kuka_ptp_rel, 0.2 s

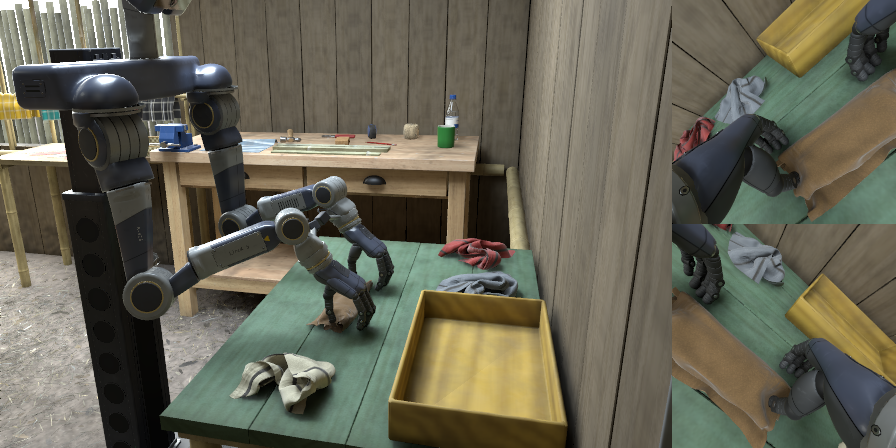R joints 23 18 -46 96 6 -75 19, 499 -87 20, -6 5 -100, 99 14 -5, 44, tips 15 17 125, 21 77 125, 4 76 125, -12 77 122, -28 79 109. L joints -7 14 -5 96 1 -75 5, 501 104 20, -6 -5 -100, -99 14 5, 44, tips 15 -17 125, 21 -77 125, 4 -77 126, -13 -77 121, -28 -79 110. Torso joints 570. Base. Camera 776 -1149 580, -26 92 -30, 97 26 -2

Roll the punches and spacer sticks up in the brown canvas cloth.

R: PTP_REL {A1 0.08, A2 -0.16, A3 0.00, A4 0.45, A5 -0.09, A6 -0.32, A7 -0.05}
R: GRIP(44.2)
L: PTP_REL {A1 -0.10, A2 0.03, A3 -0.05, A4 0.21, A5 -0.07, A6 -0.24, A7 0.16}
L: GRIP(44.4)
